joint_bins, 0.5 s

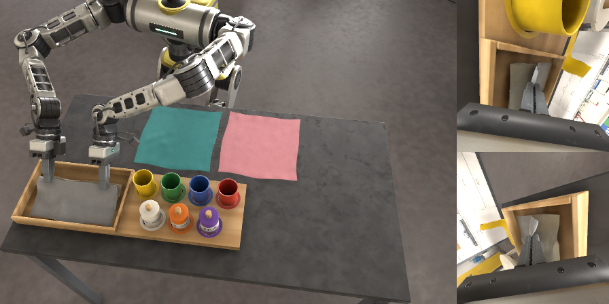R joints 78 42 -83 92 51 -54 -44, 625 -164 56, 69 17 -71, -69 -17 -71, 2. L joints 106 -1 -122 81 64 -67 17, 584 -1 53, 68 17 -71, 69 17 70, 2. Torso joints 303. Base. Camera 952 533 1003, -53 -20 -82, -36 93 0

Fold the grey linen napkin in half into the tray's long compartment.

120 137 126 144 116 130 140 5 124 126 125 139 120 124 144 4 128 128 128 128
